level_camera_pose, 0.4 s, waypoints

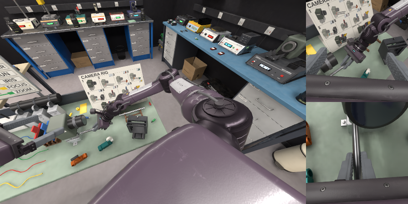R -374 622 280, -72 64 -27, -36 0 93, 14. L -356 313 153, 29 53 80, 93 3 -36, 110. Base. Camera 678, 0 78 63, 100 0 0
R407656320428564473464500593014 L411578288529553580593503464110 B500500500

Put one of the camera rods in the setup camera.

R406655319428564473464500593000
